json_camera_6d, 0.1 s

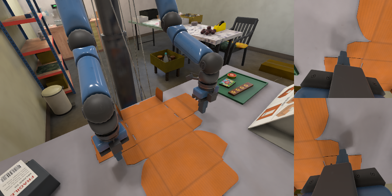R -102 202 490, 9 79 61, -82 41 -40, 0. L 250 52 633, 9 79 61, -90 32 -28, 0. Base. Camera 495, -9 -79 -61
{"right": {"position": [-0.102, 0.202, 0.490], "rotation": [0.566, 0.462, -0.682, -0.819, 0.408, -0.403], "gripper": 0.000}, "left": {"position": [0.250, 0.052, 0.633], "rotation": [0.419, 0.522, -0.743, -0.904, 0.320, -0.285], "gripper": 0.000}, "base": [0.000, 0.000, 0.000]}

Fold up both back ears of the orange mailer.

{"right": {"position": [-0.101, 0.223, 0.501], "rotation": [0.574, 0.465, -0.674, -0.814, 0.409, -0.411], "gripper": 0.000}, "left": {"position": [0.256, 0.070, 0.646], "rotation": [0.418, 0.528, -0.739, -0.904, 0.319, -0.284], "gripper": 0.000}, "base": [0.000, 0.000, 0.000]}
